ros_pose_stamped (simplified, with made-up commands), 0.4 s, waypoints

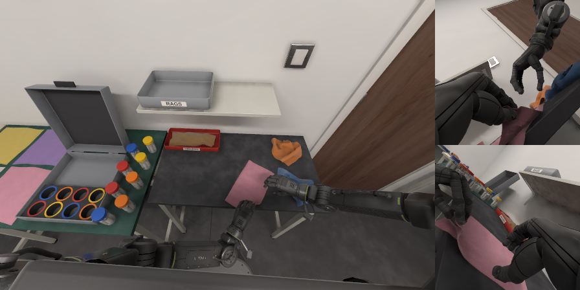R 426 -204 56, 24 44 -86, 41 76 50, 35, tips 13 15 104, 18 63 105, 4 63 105, -11 64 102, -23 65 92. L 360 -127 37, 77 -42 -47, -41 23 -88, 0, tips 12 -34 105, 18 -42 106, 3 -39 106, -10 -38 101, -23 -40 92. Base. Camera 129 3 709, 63 4 -78, 6 -100 0
right_pose: {position: {x: 0.4258, y: -0.2045, z: 0.0563}, orientation: {x: 0.238, y: 0.936, z: 0.251, w: 0.066}}
right_gripper: {position: 0.0346}
right_thumb: {thumb_x: 0.0127, thumb_y: 0.0155, thumb_z: 0.1044}
right_index: {index_x: 0.0177, index_y: 0.0625, index_z: 0.1052}
right_middle: {middle_x: 0.0036, middle_y: 0.0629, middle_z: 0.1053}
right_ring: {ring_x: -0.0106, ring_y: 0.0642, ring_z: 0.1017}
right_little: {little_x: -0.0226, little_y: 0.0651, little_z: 0.0917}
left_pose: {position: {x: 0.3601, y: -0.1270, z: 0.0369}, orientation: {x: -0.436, y: 0.739, z: -0.441, w: 0.262}}
left_gripper: {position: 0.0000}
left_thumb: {thumb_x: 0.0122, thumb_y: -0.0336, thumb_z: 0.1051}
left_index: {index_x: 0.0183, index_y: -0.0425, index_z: 0.1056}
left_middle: {middle_x: 0.0035, middle_y: -0.0394, middle_z: 0.1060}
left_ring: {ring_x: -0.0097, ring_y: -0.0382, ring_z: 0.1010}
left_little: {little_x: -0.0231, little_y: -0.0398, little_z: 0.0918}
base: {forward: 0.0000, left: 0.0000, turn_left: 0.000}

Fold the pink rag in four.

right_pose: {position: {x: 0.4258, y: -0.2048, z: 0.0561}, orientation: {x: 0.238, y: 0.936, z: 0.251, w: 0.066}}
right_gripper: {position: 0.0349}
right_thumb: {thumb_x: 0.0128, thumb_y: 0.0154, thumb_z: 0.1044}
right_index: {index_x: 0.0177, index_y: 0.0626, index_z: 0.1051}
right_middle: {middle_x: 0.0036, middle_y: 0.0636, middle_z: 0.1053}
right_ring: {ring_x: -0.0106, ring_y: 0.0640, ring_z: 0.1017}
right_little: {little_x: -0.0226, little_y: 0.0649, little_z: 0.0917}
left_pose: {position: {x: 0.3821, y: -0.1121, z: 0.0692}, orientation: {x: -0.435, y: 0.738, z: -0.444, w: 0.263}}
left_thumb: {thumb_x: 0.0150, thumb_y: -0.0587, thumb_z: 0.0934}
left_index: {index_x: 0.0159, index_y: -0.0270, index_z: 0.0985}
left_middle: {middle_x: 0.0041, middle_y: -0.0322, middle_z: 0.1014}
left_ring: {ring_x: -0.0104, ring_y: -0.0376, ring_z: 0.1006}
left_little: {little_x: -0.0232, little_y: -0.0404, little_z: 0.0918}
base: {forward: -0.0002, left: 0.0000, turn_left: 0.000}
